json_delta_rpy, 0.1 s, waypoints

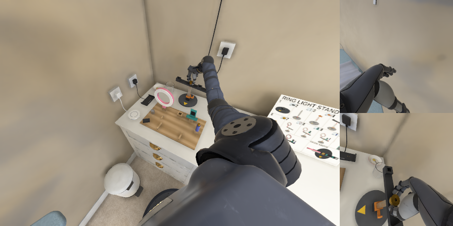R 555 -675 198, 0 1 -100, 95 -32 0, 31, tips 15 24 124, 24 70 125, 6 70 125, -10 40 63, -21 39 56. L 427 500 429, 76 -21 -61, -26 -96 0, 96, tips 15 12 123, 21 -106 124, 4 -106 125, -13 -107 122, -28 -104 102. Base. Head -42 49. Camera 107 -52 705, 48 -43 -76, -67 -74 0

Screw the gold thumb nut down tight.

{"right": {"position": {"x": 1.5, "y": 0.2, "z": 0.8}, "rotation": {"roll": 0.0, "pitch": -1.2, "yaw": 25.5}, "grip": 0.28, "thumb": {"thumb_x": 0.0, "thumb_y": 4.6, "thumb_z": -0.5}, "index": {"index_x": 0.0, "index_y": -1.5, "index_z": 0.0}, "middle": {"middle_x": 0.0, "middle_y": -2.2, "middle_z": -0.5}, "ring": {"ring_x": 0.0, "ring_y": 0.2, "ring_z": 3.7}, "little": {"little_x": 0.2, "little_y": -0.1, "little_z": 2.4}}, "left": {"position": {"x": -0.2, "y": 0.1, "z": -0.2}, "rotation": {"roll": 0.3, "pitch": 0.1, "yaw": 0.0}, "thumb": {"thumb_x": 0.0, "thumb_y": -0.1, "thumb_z": 0.0}}, "base": {"forward": 0.2, "left": -0.1, "turn_left": 0.0}, "head": {"pan": 0.2, "tilt": -0.1}}
